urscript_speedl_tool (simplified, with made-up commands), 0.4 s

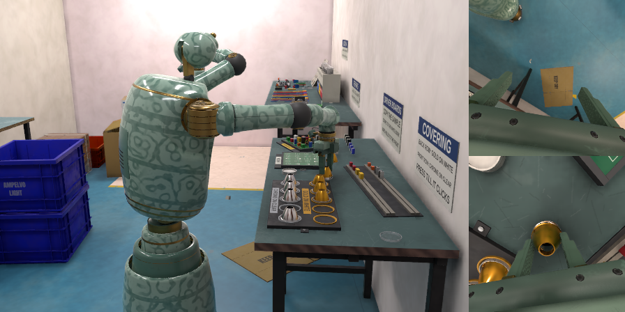R 350 531 1729, 0 100 -1, 70 1 72, 43. L -178 292 2192, 0 100 0, -33 0 94, 110. Base. Camera 564, 0 26 97, 100 2 0

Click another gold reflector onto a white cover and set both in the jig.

right: speedl(in_tool([-0.001, 0.001, -0.057, 0.00, 0.00, 0.00]), a=5)
right: rq_move(173)
left: speedl(in_tool([0.000, 0.000, 0.000, 0.00, 0.00, 0.00]), a=5)
left: rq_move(0)
set_base([0.000, 0.000, 0.000])
